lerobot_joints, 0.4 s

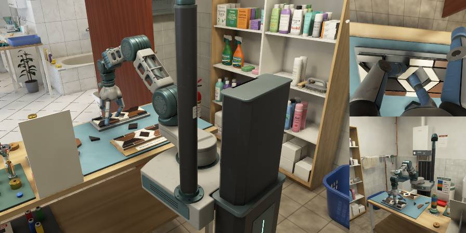R joints 10 -11 41 79 3 58 134, 695 -35 894, 2 -2 -100, -72 -69 0, 15, tips 0 -16 157, 116 0 145, 0 18 158, -118 0 143. Torso joints 586. Base. Camera -563 653 1510, 68 -60 -42, -67 -74 -3
{"j1.pos": 10.0, "j2.pos": -10.5, "j3.pos": 41.4, "j4.pos": 79.3, "j5.pos": 2.6, "j6.pos": 57.8, "j7.pos": 134.5, "grip.pos": 10, "thumb_x.pos": 0.0, "thumb_y.pos": -16.2, "thumb_z.pos": 157.3, "index_x.pos": 115.8, "index_y.pos": 0.0, "index_z.pos": 145.1, "middle_x.pos": 0.0, "middle_y.pos": 18.2, "middle_z.pos": 157.5, "ring_x.pos": -118.4, "ring_y.pos": 0.0, "ring_z.pos": 143.2, "t1.pos": 586.0, "forward.pos": 0.0, "left.pos": 0.0, "turn_left.pos": 0.0}

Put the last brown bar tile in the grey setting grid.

{"j1.pos": 10.0, "j2.pos": -10.4, "j3.pos": 40.7, "j4.pos": 79.0, "j5.pos": 2.7, "j6.pos": 58.8, "j7.pos": 134.4, "grip.pos": 13, "thumb_x.pos": 0.0, "thumb_y.pos": -19.2, "thumb_z.pos": 157.2, "index_x.pos": 120.8, "index_y.pos": 0.0, "index_z.pos": 141.1, "middle_x.pos": 0.0, "middle_y.pos": 19.4, "middle_z.pos": 157.4, "ring_x.pos": -120.9, "ring_y.pos": 0.0, "ring_z.pos": 140.7, "t1.pos": 586.1, "forward.pos": 0.0, "left.pos": 0.0, "turn_left.pos": 0.0}
